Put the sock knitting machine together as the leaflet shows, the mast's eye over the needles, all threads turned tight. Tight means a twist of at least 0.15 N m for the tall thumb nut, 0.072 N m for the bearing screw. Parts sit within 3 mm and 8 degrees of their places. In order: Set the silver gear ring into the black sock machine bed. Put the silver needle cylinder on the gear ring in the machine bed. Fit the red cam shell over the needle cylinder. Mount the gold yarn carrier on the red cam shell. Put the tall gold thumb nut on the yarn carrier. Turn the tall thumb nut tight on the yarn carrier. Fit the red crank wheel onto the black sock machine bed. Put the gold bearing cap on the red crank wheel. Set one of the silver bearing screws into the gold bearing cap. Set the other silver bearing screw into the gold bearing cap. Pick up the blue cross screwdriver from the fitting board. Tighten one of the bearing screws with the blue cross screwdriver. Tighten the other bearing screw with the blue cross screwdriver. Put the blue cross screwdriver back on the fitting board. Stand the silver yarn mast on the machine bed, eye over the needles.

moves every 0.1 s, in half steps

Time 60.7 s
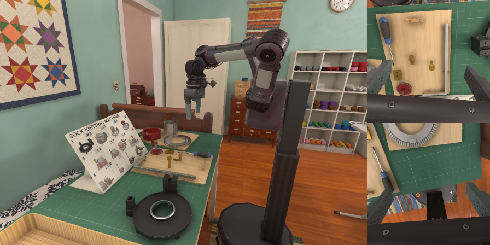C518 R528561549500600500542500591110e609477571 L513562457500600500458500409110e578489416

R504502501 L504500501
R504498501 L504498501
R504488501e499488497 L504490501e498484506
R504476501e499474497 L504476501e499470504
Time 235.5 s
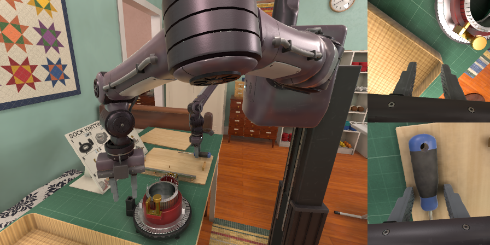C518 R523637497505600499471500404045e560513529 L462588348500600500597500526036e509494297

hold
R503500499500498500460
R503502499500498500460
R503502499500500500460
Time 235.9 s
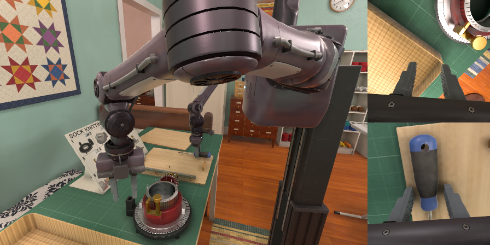C518 R523637497505600499471500404045e560513530 L462588348500600500597500526036e509494297

hold
hold
R501500498500500500465
hold
hold
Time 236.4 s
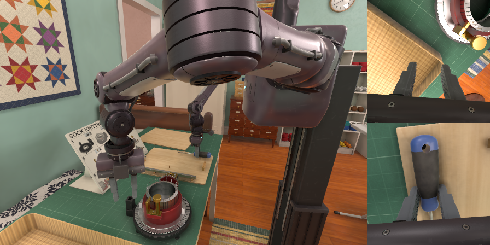C518 R523636497505600499471500404028e560513529 L462588348500600500597500526036e509494298

hold
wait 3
R501482498499502502500 L505500515502490501520
R498460495496508500500 L509496536506476500500
R483450483490516498500 L513494555509462499500
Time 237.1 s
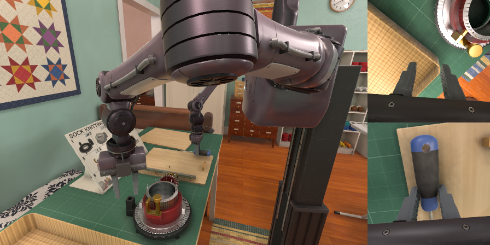C518 R522632497505600497469499405028e563511530 L463588352500600502594500535036e509495298

R469452464484526498500 L514492568513448499500
R444456441474540494500 L514490572517440496500
R425458423468550489500 L513488570517434494500
R417462417465554486500 L512488567516432491500
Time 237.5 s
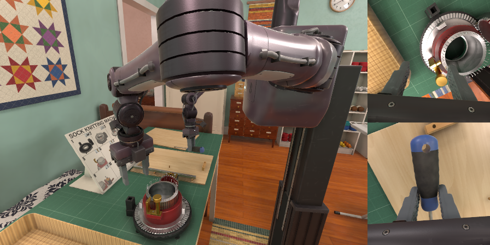C518 R511622485506597477442485420028e559511530 L465585368499599513570492571056e507497300

R419466416462556483500e446506483 L514490563517434490500
R423468418461556478500 L514490562518434488500
R424466420461554474500 L515488560518434488500e494508509
R422464420461552469500 L514488557517434485500
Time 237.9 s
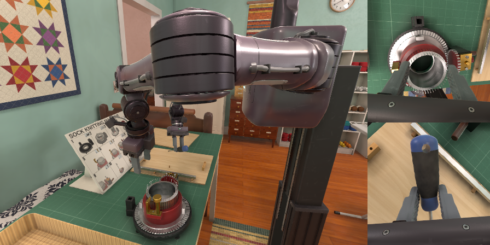C518 R493614467506585448412479457028e549514526 L468582382498597525525476594056e505501302

R420460421462548466500 L514488557518434481500
R427454428469538470500 L511490558519436480500
R443450443475528475500 L512490556518438477500
R468454466483518483500 L514488557519438475500
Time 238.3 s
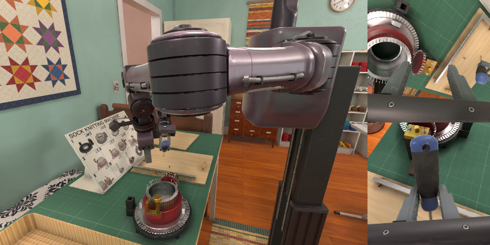C518 R476604452505568427401495489028e540519520 L470580395498593537473464589056e504505304

R489462485491510490500 L514488557519438475500
R500478496495504496500 L516488558517438472500
L514488562518440471500
R503500499 L512488563517442468500e489516523
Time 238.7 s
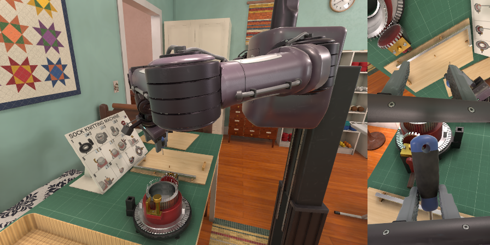C518 R475598450505564424400500494028e539519520 L473577409497588548429464561056e502511307

L512490563518442466500
L513492565518442464500
L513494570518444464500
L512500572518450466500
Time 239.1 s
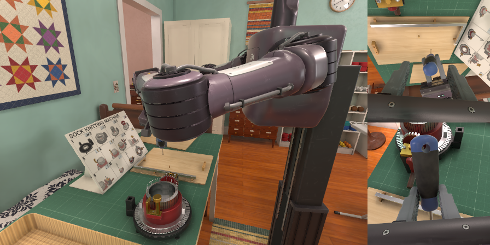C518 R475598450505564424400500493028e539518519 L475574424497581558403483519056e500517313

L510512566516458470500
L507520548511472478500
L502522527505484487500
L501514509502492494500
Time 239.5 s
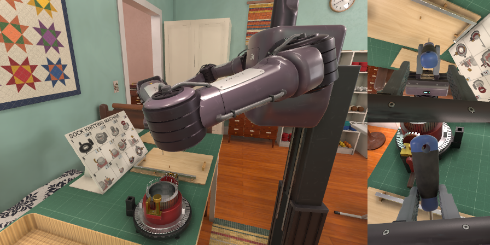C518 R475598450505564424400500493028e539518519 L476578436496577564400499495056e499524320

L503506499
hold
hold
hold
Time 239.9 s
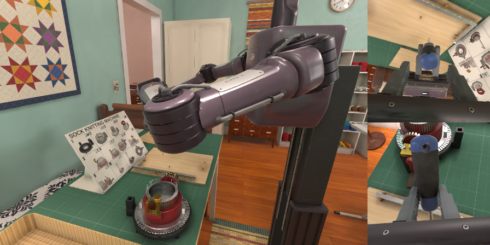C518 R475598450505564424400500493028e539518519 L476578436496577564400500494056e499525320

hold
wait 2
R503500497 L502502494
L500502494
hold
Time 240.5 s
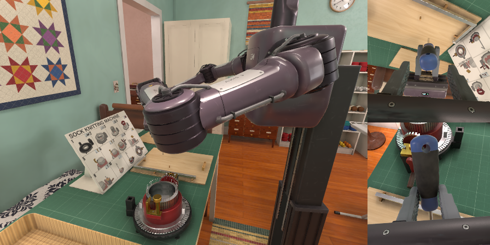C518 R475598450505564424400500493028e539518520 L476579436496577564400500494056e499525320

hold
L503510510
L501522524497500501500
L502536533e488506541
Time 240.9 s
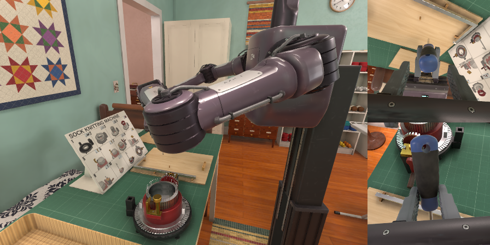C518 R475598450505565424400500493028e539518520 L475581438496578563400500494056e499526323

L499544536e490508541
L498542532
L500534526
L503528519
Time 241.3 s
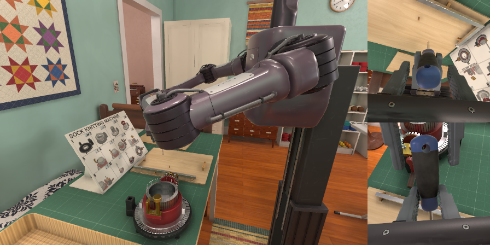C518 R475598450505564424400500493028e539518520 L475590446496578563400500494056e497529330

L502522512
L502512505
L502504501
hold
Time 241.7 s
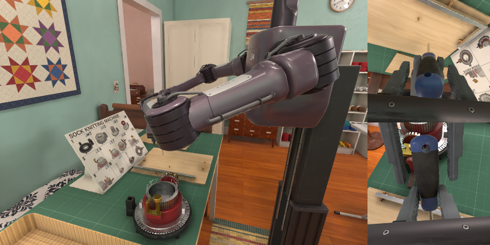C518 R475598450505564424400500493028e539518520 L475593448496578563400500494056e498530332

hold
L503500497500500500460
L503500497500500500460
L501500498500500500460
L501500498500500500460
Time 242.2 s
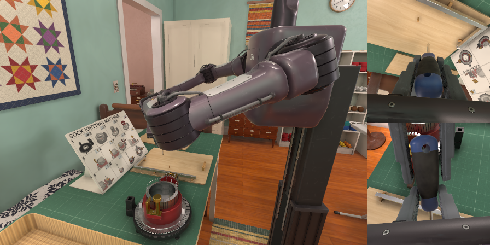C518 R475598450505564424400500493028e539518520 L475593448496578563400500494033e498530333

L503500499500500500462
hold
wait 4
R503502497500502500516
hold
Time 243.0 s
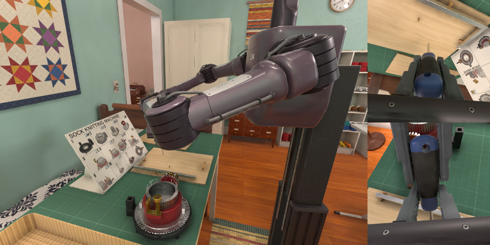C518 R475598450505564424400500494028e540518520 L475593448496578562400500494033e497530333

hold
L501500496
hold
hold
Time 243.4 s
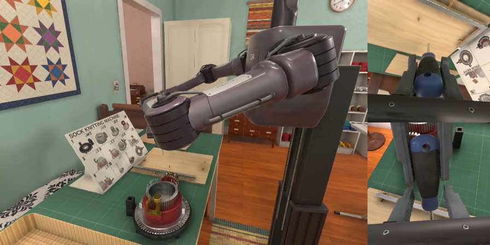C518 R475598450504564424400500494044e540518520 L475593448496578562400500494033e497530333

hold
hold
R502494507
R500480522
R500464539
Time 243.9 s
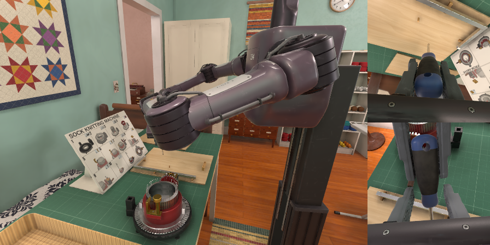C518 R475596452504564424400500494044e541517521 L475593448496578562400500494033e498530333

R499452556
R499452556
R499462540
R500478522 L503496488499496497500
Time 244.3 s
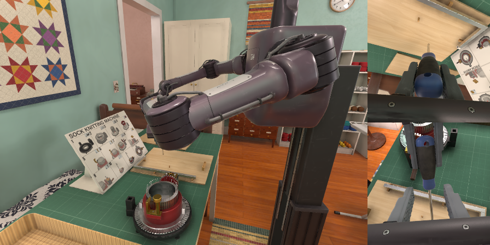C518 R474587464504564424400500494044e544512523 L475593448496578562400500494033e498530333

R502492507 L506488474493492495500
L511474457485486490500
L514462443475476481500
L519456436466466478500
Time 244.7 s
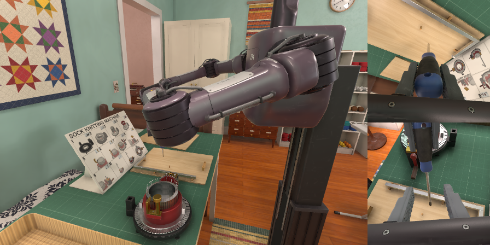C518 R474585465504564424400500494044e544511523 L477587440496585553402507481033e496526331

L520450435461460478500e476430527
L518448434459456479500e474402537
L518448434458454481500e481384538
Re495500496 L517452436463458485500e490392535
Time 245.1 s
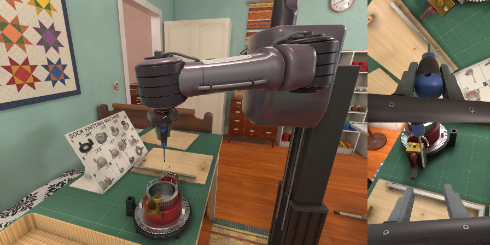C518 R474586465504564423400500494044e544511523 L480576426498597524415511448033e492507337

L516460438467464491500e499412530
L514476448474472494500e504428523
Re491490496 L512500459482480497500e507448516
L508516475488486497500e503468519
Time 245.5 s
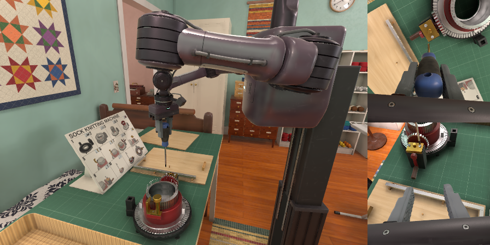C518 R474586465504564424400500494044e543511523 L483571415499600504429502429033e492492340

L504526489492492499500e503476520
L502524494496496500500e502484512
Le502492507
hold
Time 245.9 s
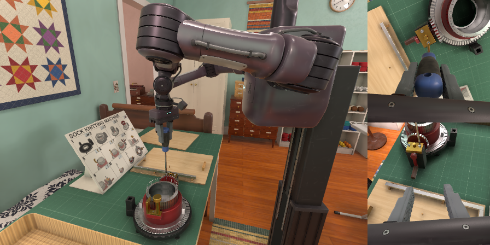C518 R474586465504564424400500494044e543510523 L483575414500600500432500427033e493489343

hold
hold
hold
hold
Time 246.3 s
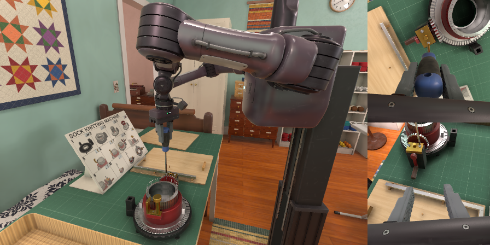C518 R474585465504564424400500494044e544510523 L483575414500600500432500427033e493489343

L501504498
L501506498501500498500e502488505
L501510496
L501512496500508500500
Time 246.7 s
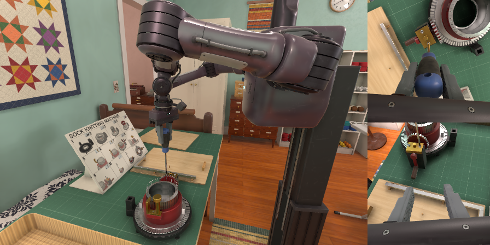C518 R474585465504564424400500494044e544510523 L483576414501600500432501427033e493488343

L501510496500548500500
L501510496502590501500
L501510496502608501500e506474507
L501510496499612502500e507470514
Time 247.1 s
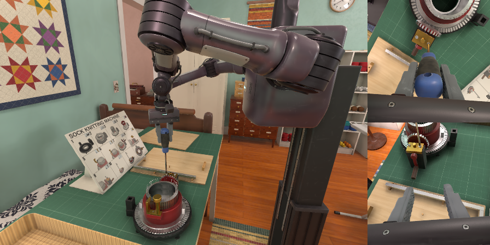C518 R474585465504564424400500494044e543510523 L483576414501600500401501485033e494484344

L501512496499612502500e507472514
L501508496499612502500e508472512
L501508496499614502500e509472514
L501508496499614502500e509474514
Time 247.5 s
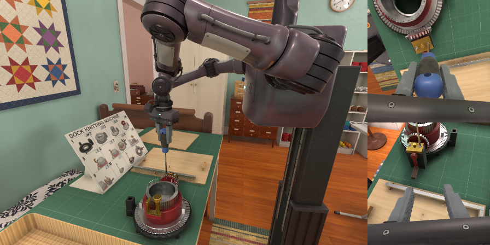C518 R474586465504564424400500494044e543510523 L483576414501600500424501565033e495478346

L501508496499612502500e511470515
L501508496499612502500e512468518
L501508496499612502500e514468519
L501508496501614503500e516470519
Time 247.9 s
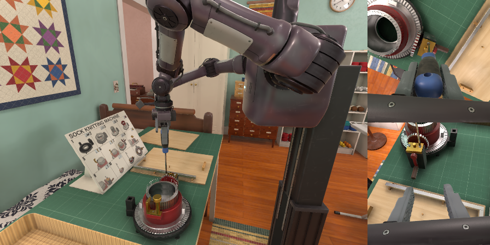C518 R474586465504564424400500494044e543510523 L483576414501600500500500600033e498472349

L501508496501614503500e516470519
L501508496499612502500e517470522
L501508498499612502500e518472524
L501508496501612503500e521472523
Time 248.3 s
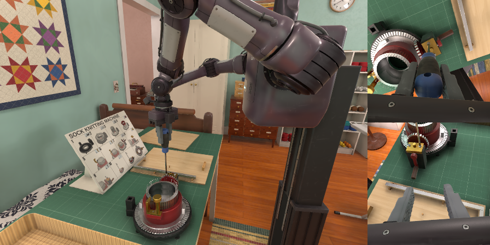C518 R474586465504564424400500494044e543510523 L483576414501600500575499566033e502465353

L501508496500614504500
L501508496500614504500
L501508498501612503500e504494510
L501508498501612503500e494506500
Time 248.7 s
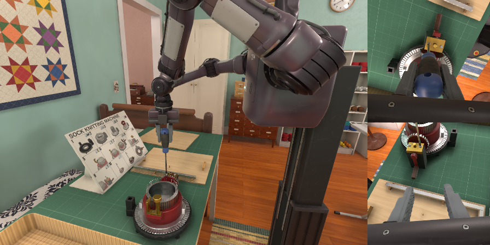C518 R474585465504564424400500494044e543510523 L483576414501600500599499486033e505461356

L501508496501612503500e499502502
L501508496501614503500e502500501
L501502496501614503500e504496501
L501496496501596503500e504492500
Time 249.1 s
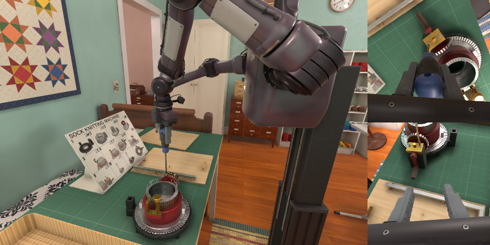C518 R474585465504564424400500494044e543510523 L483576414501600501555500416033e505461356

L501494498501514503500
L501496498499428502500
L503500497500392500500
L501500498500386500500
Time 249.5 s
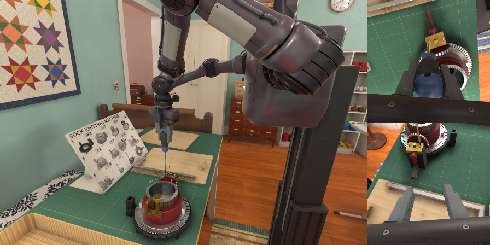C518 R474585465504564424400500494044e543510523 L483575414500600501588500453033e502464353

L501502496500384500500
L501502496500384500500
L501500498500384500500
L503500499500384500500e488526493
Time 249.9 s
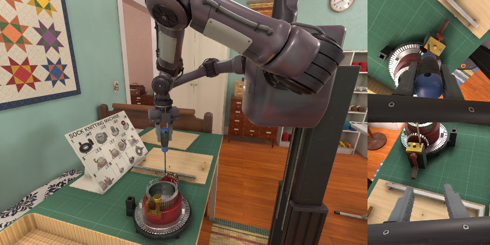C518 R474585465504564424400500494044e543510523 L482575414500600500592500540033e498471348

L503502497500384500500
L501502496500386500500
L502502494500386500500e493518495
L502502494500384500500
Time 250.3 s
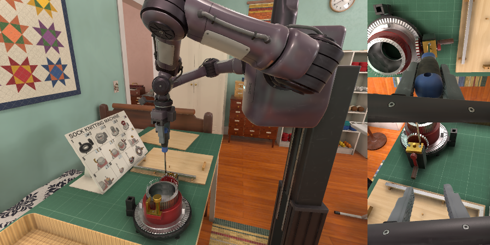C518 R474586465504564424400500494044e544510523 L482575414500600500527500596033e496477346

L503500497500384500500e493520497
L503500497500384500500
L503502497500384500500e497508501
L503502497500384500500e502494505
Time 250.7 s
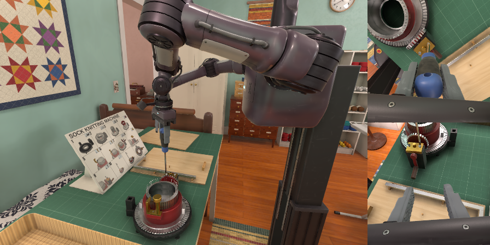C518 R474586465504564424400500494044e543510523 L482575414500600500442500581033e494481345

L503500497500384500500e502492505
L505502498500384500500e501496503
L503502497500384500500e501498503
L503500497501386498500e499502502
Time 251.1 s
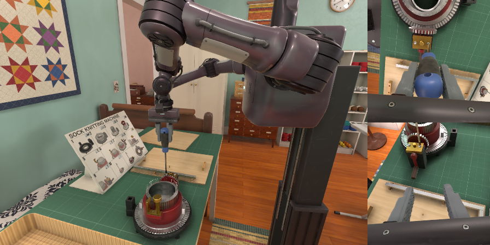C518 R474586465504564424400500494044e544510523 L483575414500600500400500505033e495481345

L503500497501384498500e500498500
L503502497500384500500e501496503
L503508499500384500500
L503512499500400500500e494524500
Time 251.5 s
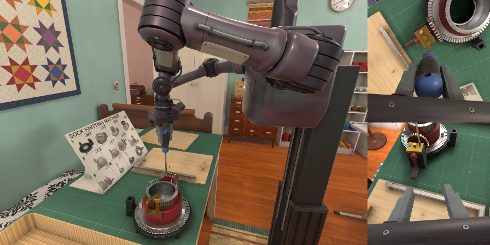C518 R474585465504564424400500494044e543510523 L483576414501600500432501427033e494482344

L503512497500484500500e499502502
L501510496500572500500e505482509
R501502498 L501508496500610500500e508472512
L501508496500616500500e508472512
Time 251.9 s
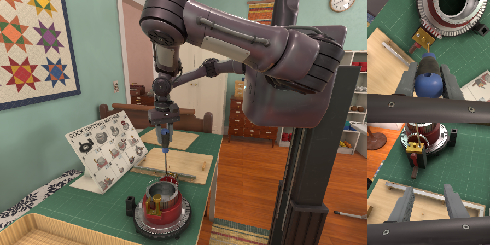C518 R474585465504564424400500494044e543510523 L483576414501600500405501468033e495480345

L501508496500618500500e506480511
L501508496499618502500e508480512
L501508496501618503500e511474515
L501508496500618500500e513470516
